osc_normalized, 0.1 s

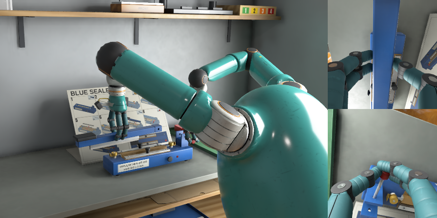R 376 -127 107, 0 0 -100, -3 100 0, 1, tips 0 -9 145, 12 0 143, -12 17 147. L 538 131 148, 0 0 -100, 95 -31 0, 25, tips 0 22 145, 12 -20 146, -12 -20 146. Base. Camera -426 1056 578, 61 -75 -24, -77 -63 2

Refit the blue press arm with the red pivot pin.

[0.000, 0.000, 0.000, 0.000, 0.000, 0.000, 1.00, 0.000, 0.000, 0.000, 0.000, 0.000, 0.000, 0.000, 0.000, 0.000, -0.035, -0.142, 0.016, 0.003, 0.014, 0.001, 0.84, 0.000, 0.000, 0.000, 0.000, 0.000, 0.000, 0.000, 0.000, 0.000, 0.000, 0.000, 0.000]
